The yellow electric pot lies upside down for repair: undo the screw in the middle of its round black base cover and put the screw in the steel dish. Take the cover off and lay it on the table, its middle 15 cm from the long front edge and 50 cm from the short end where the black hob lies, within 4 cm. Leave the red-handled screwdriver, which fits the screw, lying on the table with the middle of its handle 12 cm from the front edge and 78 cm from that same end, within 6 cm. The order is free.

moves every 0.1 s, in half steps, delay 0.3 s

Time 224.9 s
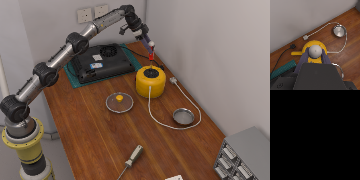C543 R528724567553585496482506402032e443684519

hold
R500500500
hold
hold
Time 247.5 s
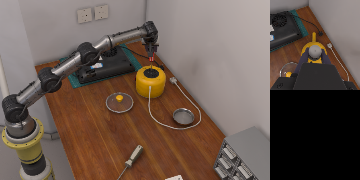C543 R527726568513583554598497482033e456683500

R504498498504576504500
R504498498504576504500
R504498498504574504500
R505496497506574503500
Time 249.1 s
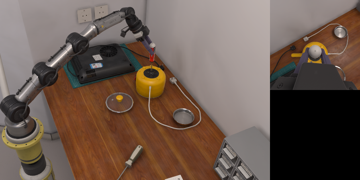C543 R530727567555584496482508402033e443684519

R502506504499470499500
R500506506496442496500
R497506506496430496500
R496508504494428497500
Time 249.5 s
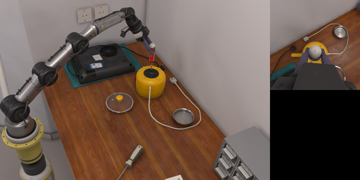C543 R530727567555583498485507401033e443683519

R496508504494430497500
R495508503494430497500
R495508503494428497500
R494508500494428497500
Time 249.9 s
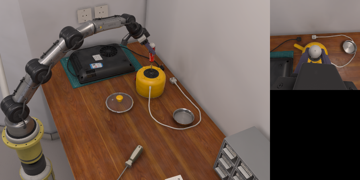C543 R529727568552582524536504407033e440670509

R494508500493428496500
R494508500493428496500
R494508500493428496500
R496508499493432496500
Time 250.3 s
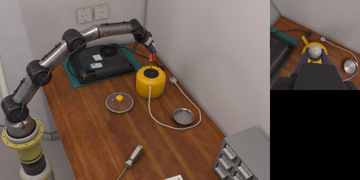C543 R528727569535582546579501439033e444669501

R497506497496450496500
R499504499497476497500
R500498500
R499490499
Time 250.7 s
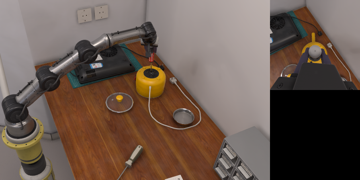C543 R527727569511583555599497485033e455681500

R501486499500516500500
R504488501501540501500
R503494505503554503500
R503498503503564503500
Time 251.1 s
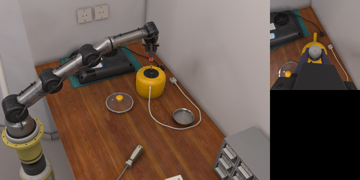C543 R527726568509583554599496489033e458686501

R506498500503572503500
R506498500504576504500
R507498498504576504500
R505498497504574504500
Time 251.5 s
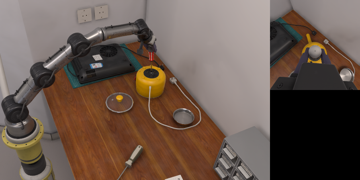C543 R528725569530583548586499448033e448672500

R505498497504574504500
R504500496506576503500
R505500494506572503500
R504498496504564501500
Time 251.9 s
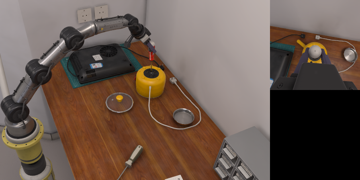C543 R529725568549583527545503411033e441668505

R504500496503560503500
R503502497503542503500
R500508497
R500506500
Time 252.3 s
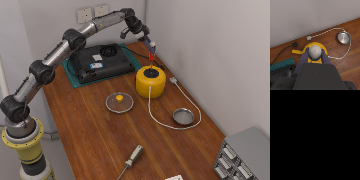C543 R530725568556583505501506400033e441677515

R500506500500500500500
R500506500
R501506501
R501506501
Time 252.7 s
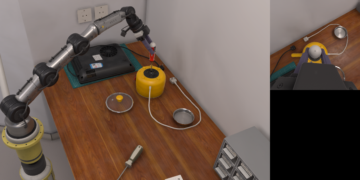C543 R530726567555584496482507402033e444685520

R500504500
hold
hold
R500504503499472499500
